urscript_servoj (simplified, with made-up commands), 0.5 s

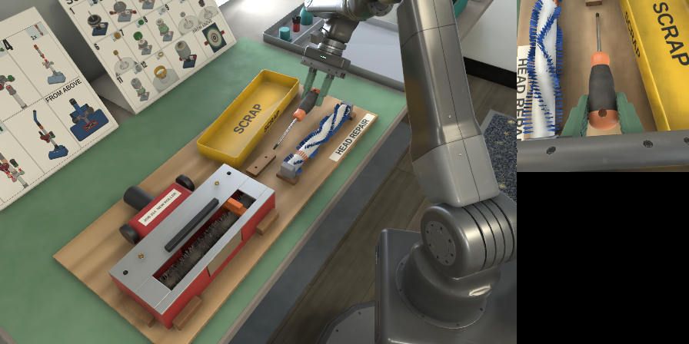R joints 62 53 61 28 89 48, 356 -447 919, 25 53 -81, 90 -44 0, 32. Torso joints 444. Base. Camera 306 434 1600, 15 -66 -74, -98 -19 -3
servoj([1.0740, 0.9224, 1.0733, 0.4908, 1.5450, 0.8350])
rq_move(180)
set_torso([0.444])
set_base([0.000, 0.000, 0.0000])

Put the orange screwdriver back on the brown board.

servoj([1.0796, 0.9654, 1.0736, 0.4820, 1.5019, 0.8104])
rq_move(185)
set_base([0.000, 0.000, -0.0001])
